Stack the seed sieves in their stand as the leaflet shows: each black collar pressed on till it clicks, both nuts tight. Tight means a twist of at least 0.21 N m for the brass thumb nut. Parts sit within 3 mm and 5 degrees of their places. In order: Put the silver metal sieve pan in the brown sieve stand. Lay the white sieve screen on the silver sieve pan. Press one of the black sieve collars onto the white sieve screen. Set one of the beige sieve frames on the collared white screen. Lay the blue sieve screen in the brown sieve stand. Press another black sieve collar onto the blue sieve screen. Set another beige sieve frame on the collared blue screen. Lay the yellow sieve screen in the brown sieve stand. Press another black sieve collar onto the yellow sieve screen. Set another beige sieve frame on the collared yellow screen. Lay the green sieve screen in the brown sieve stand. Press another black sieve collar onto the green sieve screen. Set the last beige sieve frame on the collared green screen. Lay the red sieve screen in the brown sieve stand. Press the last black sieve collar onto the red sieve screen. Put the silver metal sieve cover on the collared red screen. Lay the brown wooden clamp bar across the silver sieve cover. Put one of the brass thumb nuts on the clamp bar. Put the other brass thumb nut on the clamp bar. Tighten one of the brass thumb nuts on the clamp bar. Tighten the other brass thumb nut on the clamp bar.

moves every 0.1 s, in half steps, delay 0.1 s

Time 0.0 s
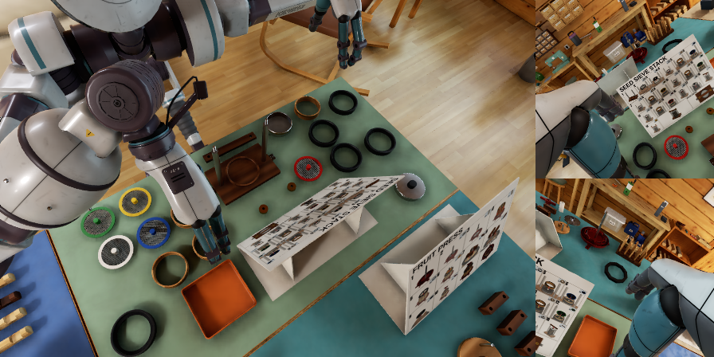C562 R469636300500600500551500414119t521486652i530630654m506630655e366644285 L538629412500600500449500586119t521514652i530370654m506370654e557651514

hold
B497501500
B487503500
B475507500
B463510500
B453513500
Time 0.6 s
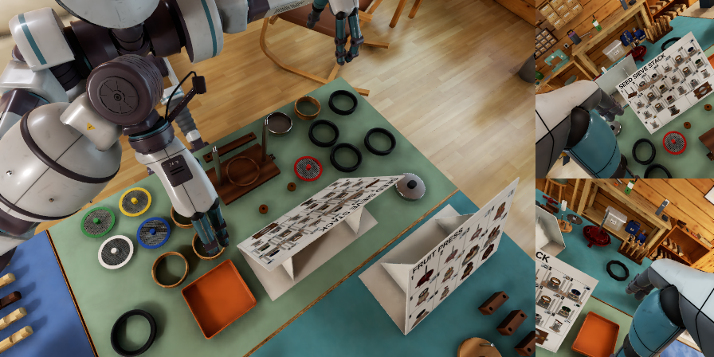C562 R468637306500600501551501414119t521486652i530630654m506630655e365644290 L537629418499600500449499586119t521514652i530370654m506370654e555651519

B445515500
B441516500
B440516500
B441516500
B444515500
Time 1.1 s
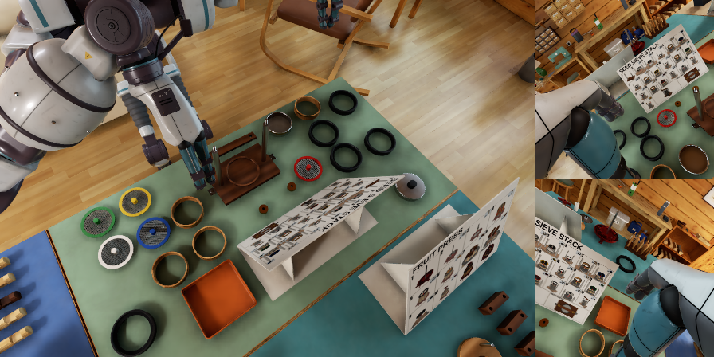C562 R459636339500600500551500414119t521486652i530630654m506630655e357644320 L528629451500600500449500586119t521514652i530370654m506370654e547651549

B450514500
B459511500
B470508500
B481505500
hold
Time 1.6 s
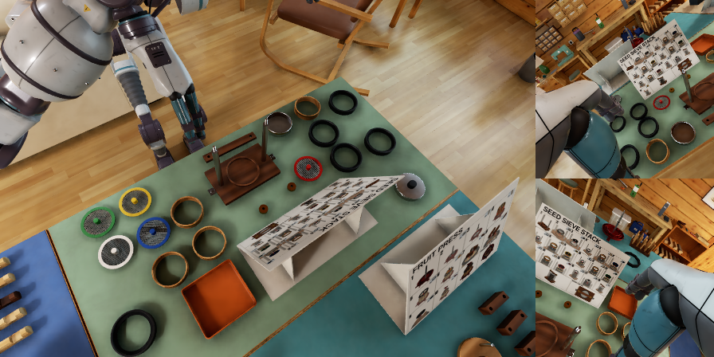C562 R453636362500600499551499414119t521486652i530630654m506630655e350643345 L522628474500600499449501586119t521514652i530370654m506370654e540651574

hold
B500500500
hold
Li501500500m501500500
Li503500500m502500500
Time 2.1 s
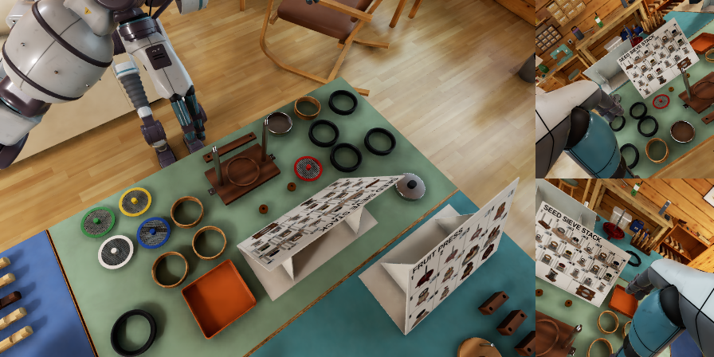C562 R453636362500600500551500414119t521486652i530630654m506630655e349644347 L522629474500600500449500586119t521514652i530370654m506370654e540651576

Lm503500500
Li503499500
hold
hold
hold
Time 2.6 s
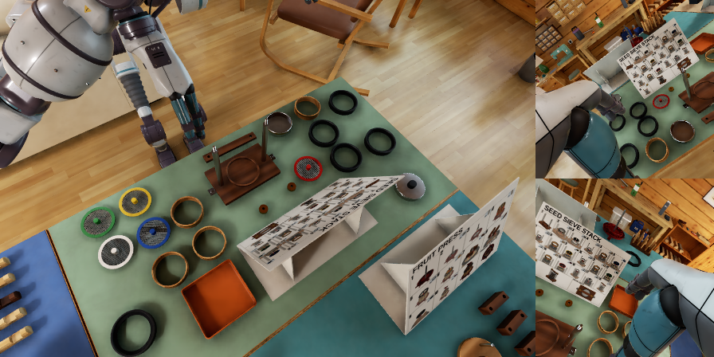C562 R453636362500600500551500414119t521486652i530630654m506630655e349644347 L522629474500600500449500586119t521514652i534370653m509370654e540651576

hold
hold
Ri501500500m501500500
Ri503500500m502500500
Rm503500500
Ri503501500
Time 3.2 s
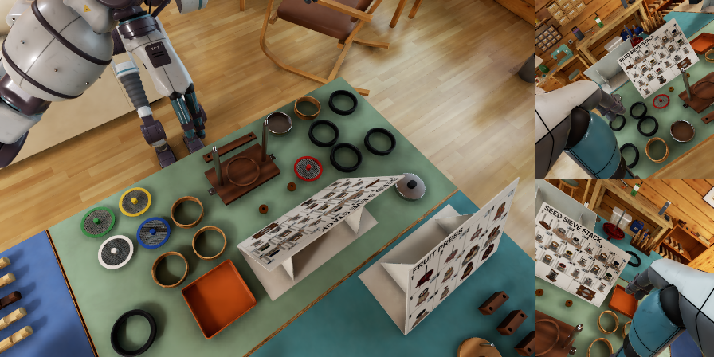C562 R453636362500600500551500414119t521486652i531629654m507630655e349644347 L522629474500600500449500586119t521514652i534370654m509370654e540651576

hold
hold
hold
R497504498i500497501 L503504502i500501500
R484524484t500503501i500496501m500496500e457494499 L520526505t500497501i500504501m500504500
R467546468500498500500t500504501i500498501m500497500e409486499 L541552509t500496501i500502501m500503500
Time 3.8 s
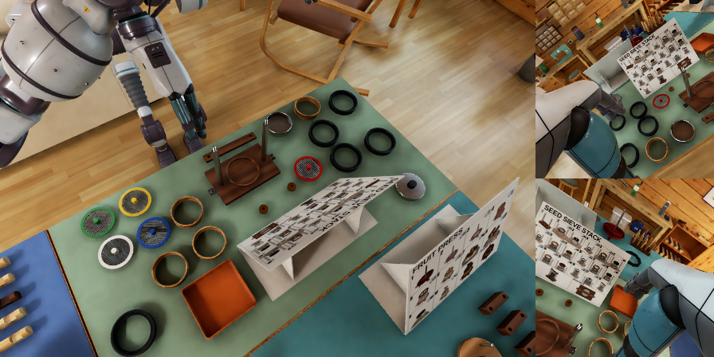C562 R452637362500600500551500414119t521486652i534629654m509630655e349644347 L522629475500600500449500586119t521514652i534371654m509370654e540651576

R454562456t500501500i500498500m500499500e382478505 L554570510t500499500i500502501m500501500
R445570451t500502501i500498500m500498500e382494510 L560578511t500499500i500502500m500502500
R442574449501498498500t500504500i500494500m500494500e399524512 L563582515i500502500m500501500
R444576448t500509501i500492500m500491500e408546513 L561582514
R445576446500498500500t500512500i500490500m500489500e416546515 L552572509i500499500e471576511
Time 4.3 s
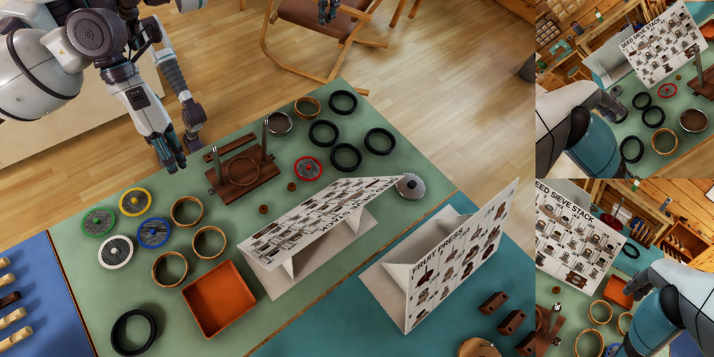C562 R439655350500600500552500415112t521490653i534622655m509624654e322643349 L538650478499600499449500586116t522511653i534375655m509374654e537678575

R444574448500498500500i500490500m500489500e420542520 L540562502e473554515
R443572450i500490500m500489500e421540522 L511560481499502497500e479538509
R445574451500498500500t500502498i500489500m500489500e424538526 L485564457499504497500e486526504
R446576449t500505500i500489500m500489500e427534528 L469570441501506498500
R446576449500498500500t500509500i500489500m500489500e428530531 L463572436501506498500
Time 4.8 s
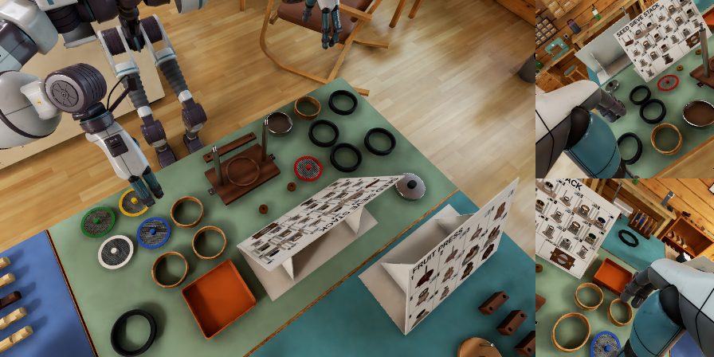C562 R424675336500600500554500416083t522503653i534606655m509607654e301655354 L542668473499600499451500587117t521511653i534374655m509374654e530693577

R446574449t500511500i500489500m500489500e434526532 L461572435500506500500
R445572451500498500500t500511500i500489500m500489500e436522533 L461570435
R443574450t500511500i500489500m500489500 L461572435497504501500
R444574448t500511500i500490500m500489500 L461574435498506499500
R446574449500498500500t500510500i500495500m500495500 L462572433498506499500
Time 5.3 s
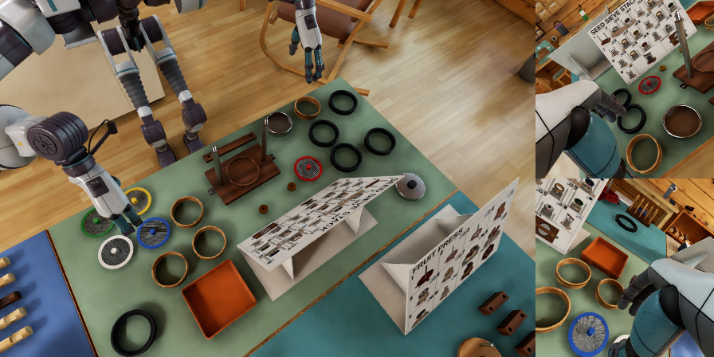C562 R409696322499600500555501417050t522518653i534588655m509589655e284661363 L532688455500600500455499589117t521511653i534374655m509374654e531690577

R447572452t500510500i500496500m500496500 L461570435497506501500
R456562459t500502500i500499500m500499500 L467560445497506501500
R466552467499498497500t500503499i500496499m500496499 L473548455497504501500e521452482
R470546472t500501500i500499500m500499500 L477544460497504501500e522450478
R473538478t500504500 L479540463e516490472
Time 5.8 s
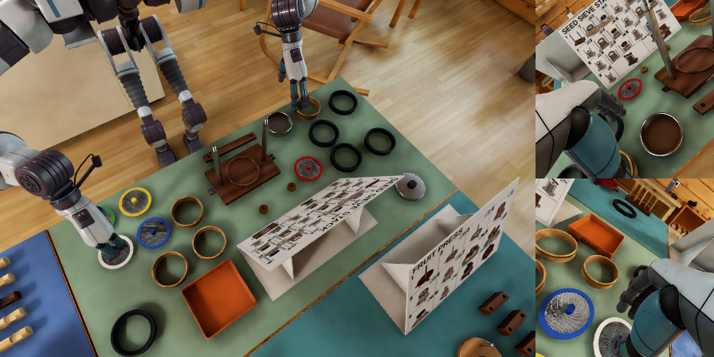C562 R397713310500600501557501418035t522528653i534582654m509583654e274665369 L523705440500600501459499591117t522511653i534374655m509374654e538676574

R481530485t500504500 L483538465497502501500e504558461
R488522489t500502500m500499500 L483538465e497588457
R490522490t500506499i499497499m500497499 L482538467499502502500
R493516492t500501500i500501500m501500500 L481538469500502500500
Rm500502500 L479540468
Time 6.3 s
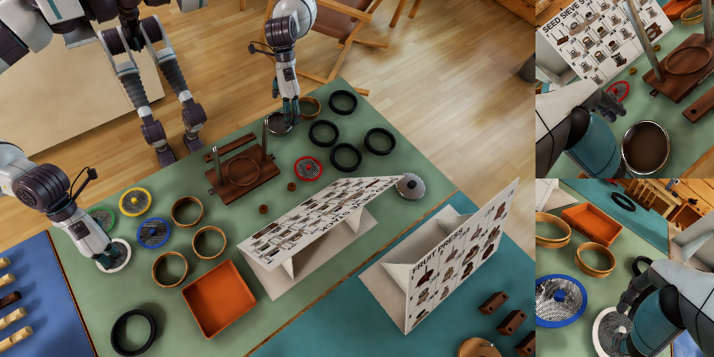C562 R393720307500600501557500418028t522533653i533581654m509581654e270667372 L518715430499600500461500592117t521511653i534374655m509374654e539687563

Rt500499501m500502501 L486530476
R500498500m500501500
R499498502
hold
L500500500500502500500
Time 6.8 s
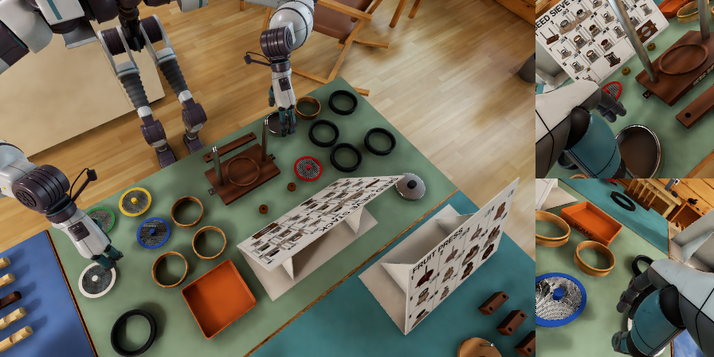C562 R392721306500600500557500418031t522532653i534584655m509583654e270667372 L515720426500600500461500592117t522511653i534374655m509374654e538696557

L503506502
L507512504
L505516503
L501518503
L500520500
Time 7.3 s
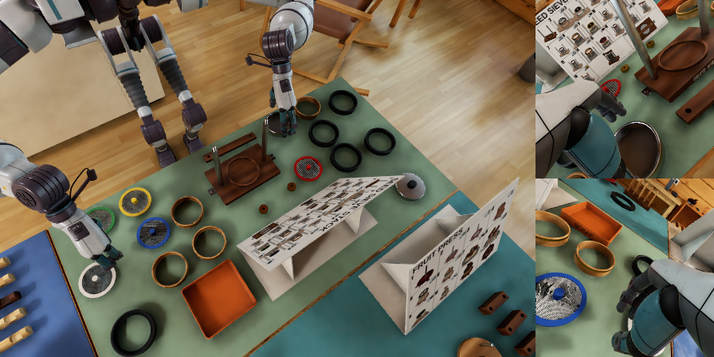C562 R392721306500600500557500418031t522533654i534584655m509583654e270667372 L516723427500600500462500592117t522511653i534374655m509374654e538695559

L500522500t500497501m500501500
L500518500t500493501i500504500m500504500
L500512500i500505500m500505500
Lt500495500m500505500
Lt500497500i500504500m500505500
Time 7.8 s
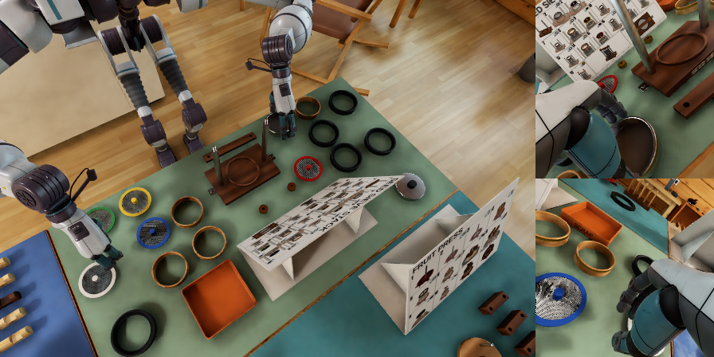C562 R392721306500600500557500418031t522533654i534584655m509583654e270667372 L516728427500600500462500592106t522504654i534379655m509378654e537696560

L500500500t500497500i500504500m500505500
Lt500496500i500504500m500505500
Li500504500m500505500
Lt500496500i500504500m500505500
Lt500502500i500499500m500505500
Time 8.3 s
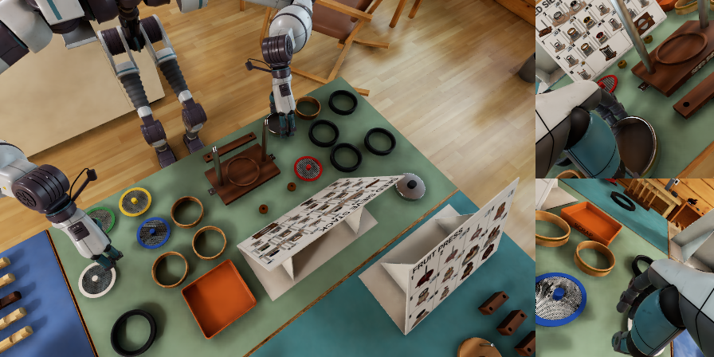C562 R392721306500600500557500418031t522533654i534584655m509583654e270667372 L516728427500600500462500592095t522500653i534384655m509385654e537696560

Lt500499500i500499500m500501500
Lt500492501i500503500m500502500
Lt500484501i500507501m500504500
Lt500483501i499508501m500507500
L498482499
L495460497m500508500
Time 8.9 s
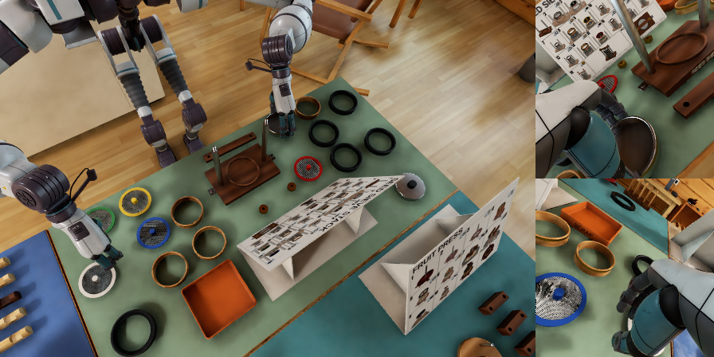C562 R392721306500600500557500418031t522533654i534584655m509583654e270667372 L516728427500600500462500592092t521498654i534385655m509386654e537696560

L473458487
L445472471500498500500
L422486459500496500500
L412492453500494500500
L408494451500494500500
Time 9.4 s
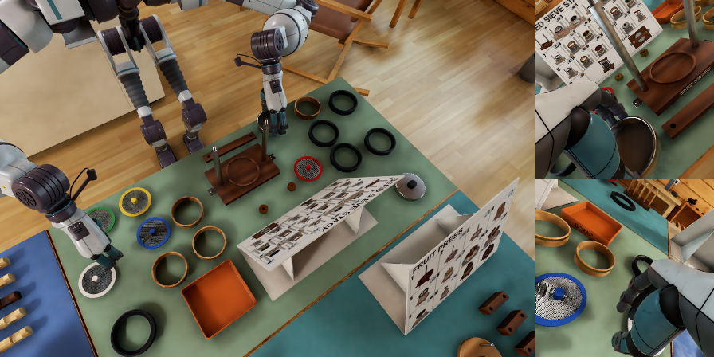C562 R392721306500600500557500418031t522533654i534584655m509583654e270667372 L505720422500600500460500592092t521498654i533385655m509386655e537705546

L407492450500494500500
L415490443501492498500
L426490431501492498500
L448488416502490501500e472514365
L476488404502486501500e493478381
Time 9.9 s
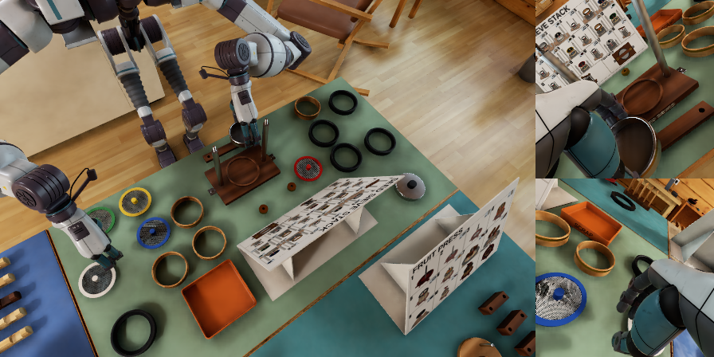C562 R392721306500600500557500418031t522533654i534584655m509583654e270667372 L482718406500600500454500589092t521498654i533385655m509386655e529722509

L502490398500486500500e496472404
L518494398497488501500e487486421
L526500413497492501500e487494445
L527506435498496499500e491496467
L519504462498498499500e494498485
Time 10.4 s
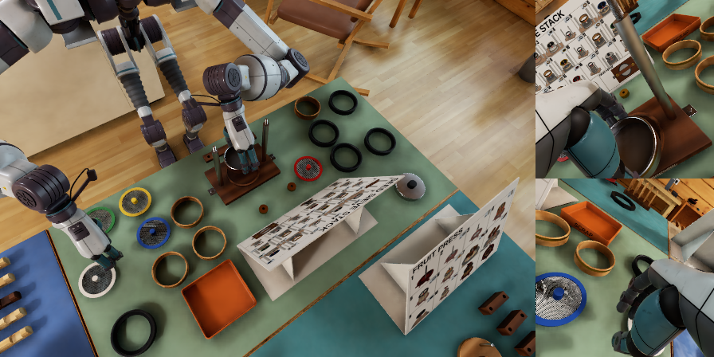C562 R392721306500600500557500418031t522533654i534584655m509583654e270667372 L482716380500600501444499583092t521498654i533385655m509386655e526718483

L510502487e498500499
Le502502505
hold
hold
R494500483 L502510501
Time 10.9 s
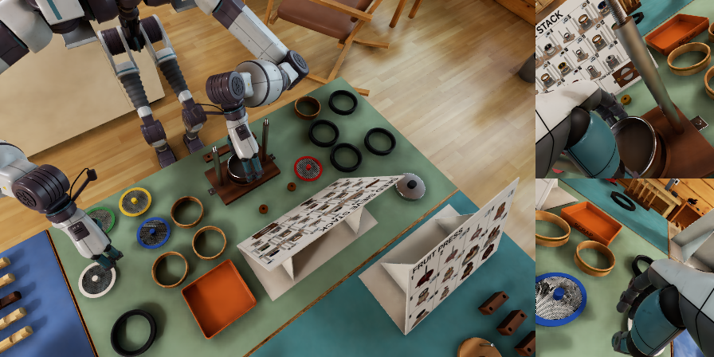C562 R392721306500600500557500418031t522533654i534584655m509583654e270667372 L484717375500600501443500582092t521498654i533385655m509386655e525717481

R482498462e501492498 L502524501
R472498443e501490498 L502528501
R466498430 L502520501
R469500437 L500512500
R478500453 L500510500
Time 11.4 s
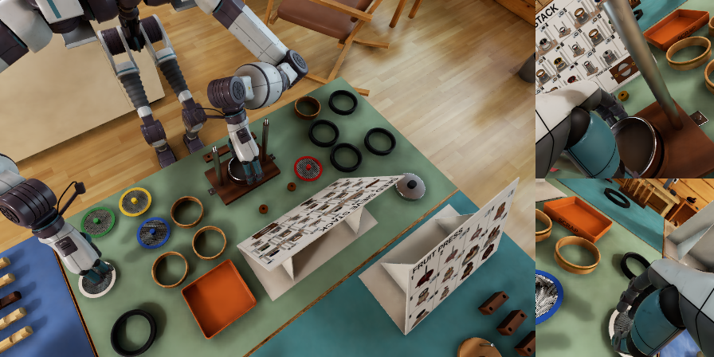C562 R387720295500600501557500418031t522533654i534584655m509583654e271666372 L485721375500600500443500582092t521498654i533385655m509386655e525719484

R488498473 L500510500
L500510500
R501500498 L503510499
L503512499
hold
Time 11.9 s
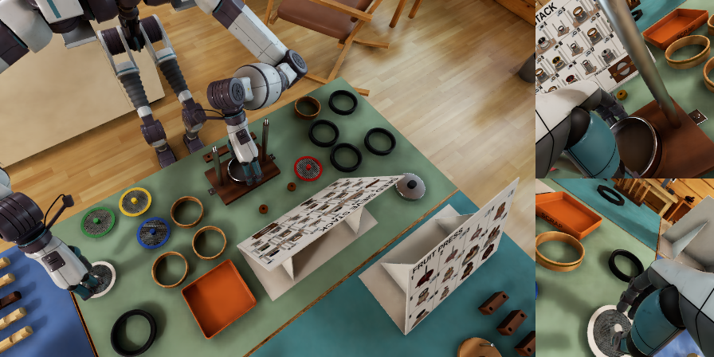C562 R384720288500600500557500418031t522533654i534584655m509583654e271666371 L484723375500600500444500583092t521498654i533385655m508387655e525720485

hold
R501516498 Lt501490501i500504501m500504500
R501530498 L500504500t500498500i500501500m500501500
R503534499 Lt500501500i500499500m500499500
R501526498t500503500i500498500m500499500
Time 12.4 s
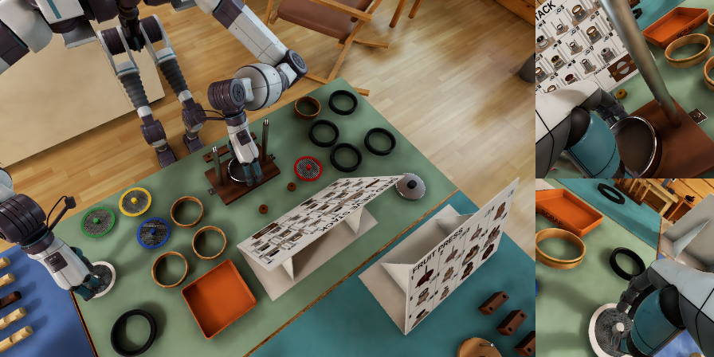C562 R384723288500600500557500418031t522533654i534584655m509583654e272667371 L484723375500600500444500583093t522499654i534385655m508386655e525720485

R500516500t500506500i500495500m500495500 L502502501t500501500i500499500m500499500
R500508500i500495500 L502498501i500499500m500499500
R500504500t500505500i500494500m500495500 Lt500503500i500496500m500496500
Rt499505500i500494500m500495500 L500492500t500502500i500498500m500497500
Rt499505500i500494500m500495500 L500464500t500504500i500496500m500494500
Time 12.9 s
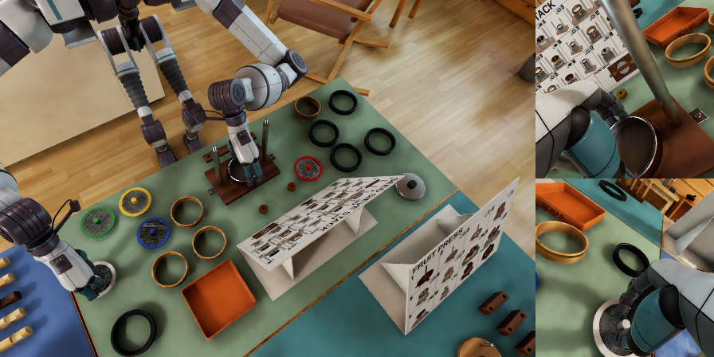C562 R384727288500600500557500418019t522538654i534577655m509578654e272668371 L485723375500600500443500582100t521503653i534381655m509383655e525720485

Rt500505500i500494500m500495500 L501430498t500507500i500493500m500492500
Rt500506500i500494500m500495500 L505406498t500509499m500489500e527440460
Rt500506500i500494500m500498500 L513398498t500508499i500494499m500491500e553398468
Rt500501500i500494500m500501500 L523396499500498500500t500504499i500496499e564372483
Rt500506498i499498499m500497499 L533396502e563362498
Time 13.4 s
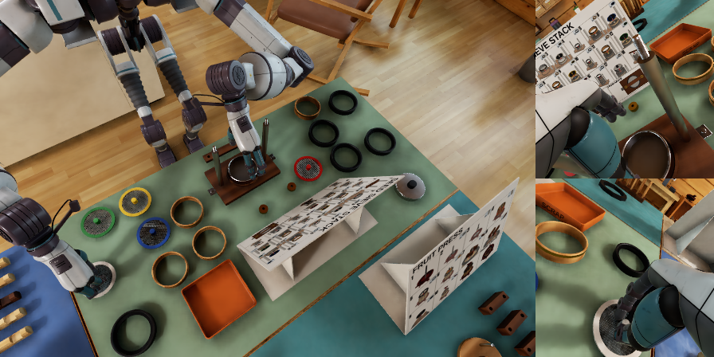C562 R384727288500600500557500418008t521543654i534569655m509573655e272668371 L486705375500600500443500582119t521512652i534373655m509372655e531707478

Rt501510496i499497498m499494497 L543400506502496501500e559362513
Rt501516494i498496497m499491496 L552406509502494501500e553366528
Rt501516495i499495498m499491496 L566418514501492503500e543392542
L578432521499490502500e531434552
Rm500491496 L588464531499488502500e523472561
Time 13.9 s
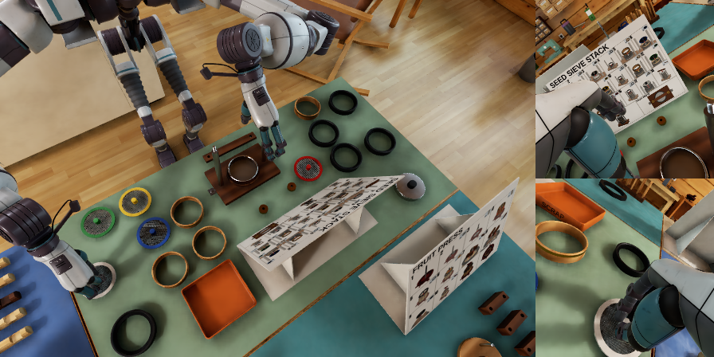C562 R384727288500600500557500418003t522546653i533566653m509573654e272668371 L499679377501600501439500580119t521514652i534372654m509370655e545672482

Rt500512496i499497499m500491497 L595494539500486500500e521494574
L594524541500484500500e516506578
Rt499510497i500498499m499492497 L590540539500484500500e514510581
Rt499509497i500499499 L586554535500484500500e510514577
Rt499510497 L585560529500482500500e507514570
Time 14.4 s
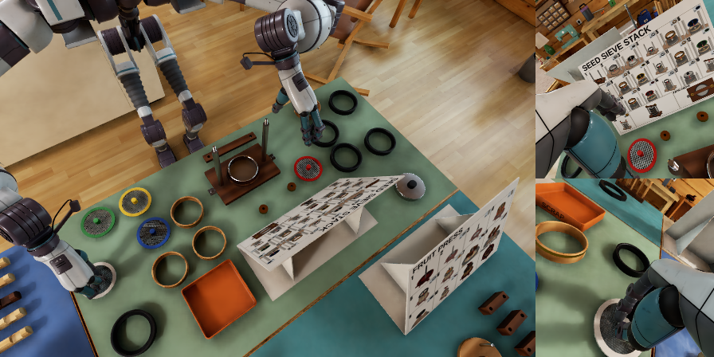C562 R384727288500600500557500418003t522546653i533565654m509573655e272668371 L523678387500600500429499571119t521514652i534372654m509370655e551670502

Rt499511496i499498499 L582564521500482500500
L583566516499480497500
L584566510499480497500
L585566504500480500500
L586566498500480500500
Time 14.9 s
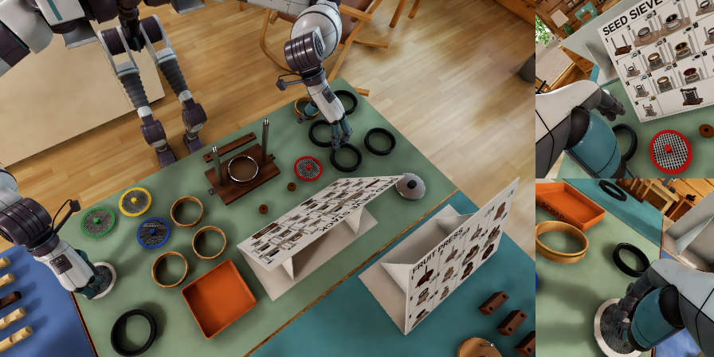C562 R384727288500600500557500418003t522546653i533566653m509573655e272668371 L547696393500600500418500557119t521514652i534372654m509370655e551674516

L585566495499482497500
L581568495499484497500
L575570496498486499500
L563558498498492499500
L544544499
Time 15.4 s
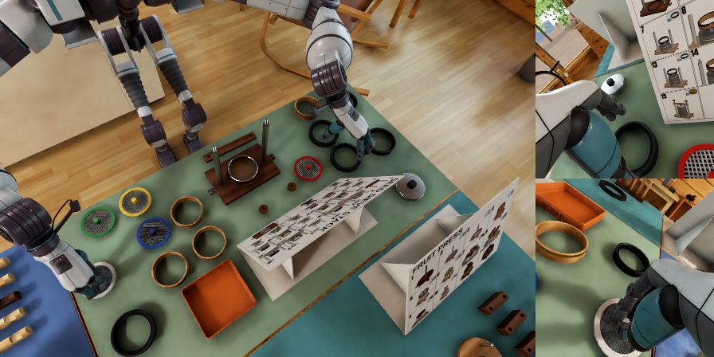C562 R384727288500600500557500418003t522546653i533566653m509573655e272668371 L569714392499600501410499543119t521514652i534372654m509370655e550680518

L522522501
L504508500
Rt498511497i500499500m500491496
hold
R500496500
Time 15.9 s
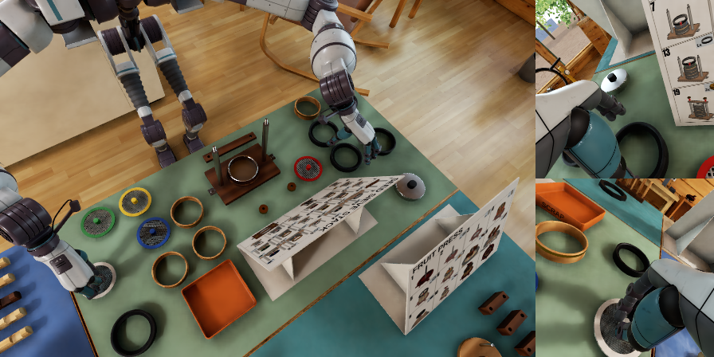C562 R384727288500600500557500418003t522546653i533566653m509573655e272668371 L575720393500600500409500542119t521514652i534372654m509370655e550682519

R502476501
R510452506t497511496e503482495
R537446523t497512496e514484487
R564454541499502502500e531496478
R585468550t498513495i499498499m499490495e543504472
